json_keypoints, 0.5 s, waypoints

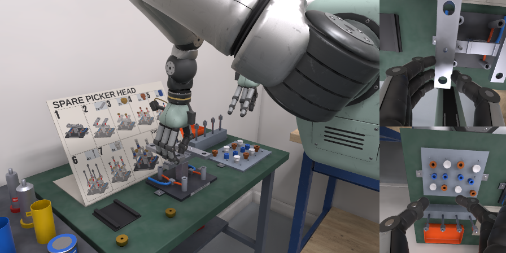R 464 -295 176, 1 0 -100, -14 99 0, 42, tips 0 -32 145, 23 102 130, 0 29 146, -23 102 130. L 453 96 133, 7 2 -100, 1 -100 -2, 22, tips 0 21 144, 23 -19 147, 0 -18 147, -23 -18 146. Base. Camera -47 613 463, 62 -71 -33, -75 -66 2
{"right": {"points": [462.9, -294.3, 296.5, 467.9, -325.5, 176.6, 459.5, -263.7, 176.4], "thumb": [0.0, -31.5, 144.6], "index": [23.0, 101.6, 130.2], "middle": [0.0, 28.6, 146.2], "ring": [-23.0, 101.6, 130.2]}, "left": {"points": [444.9, 93.3, 252.8, 452.8, 75.2, 132.6, 452.6, 116.8, 133.6], "thumb": [0.0, 21.0, 144.4], "index": [23.0, -18.6, 146.7], "middle": [0.0, -18.4, 146.5], "ring": [-23.0, -18.3, 146.2]}, "base": [0.0, 0.0, 0.000]}

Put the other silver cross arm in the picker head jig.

{"right": {"points": [462.6, -293.6, 296.8, 467.6, -325.0, 176.9, 459.1, -263.0, 176.7], "thumb": [0.0, -31.1, 144.5], "index": [23.0, 103.3, 129.3], "middle": [0.0, 28.1, 146.5], "ring": [-23.0, 103.3, 129.3]}, "left": {"points": [444.6, 78.5, 250.3, 452.2, 69.0, 130.1, 451.9, 96.1, 131.0], "thumb": [0.0, -8.2, 129.5], "index": [23.0, -2.2, 140.2], "middle": [0.0, -1.5, 140.5], "ring": [-23.0, -2.7, 140.7]}, "base": [0.0, -0.1, 0.000]}
